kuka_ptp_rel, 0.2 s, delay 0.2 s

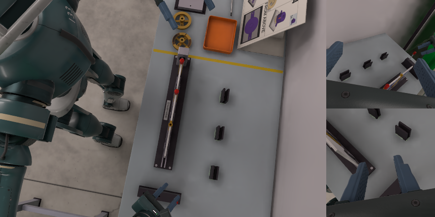R joints 79 88 -93 109 -59 42 -52, 445 -327 196, 42 59 -70, 82 -58 0, 40. L joints 29 51 -2 139 -103 63 16, 415 148 409, 63 -72 -29, -72 -68 11, 110. Torso joints 489. Base. Camera 410 -262 1070, -4 21 -98, 98 18 0

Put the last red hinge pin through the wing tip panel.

R: PTP_REL {A1 -0.55, A2 0.60, A3 -0.07, A4 -0.71, A5 -0.17, A6 -1.42, A7 0.92}
R: GRIP(44.4)
L: PTP_REL {A1 0.02, A2 -0.02, A3 -0.05, A4 -0.04, A5 -0.01, A6 -0.01, A7 -0.02}
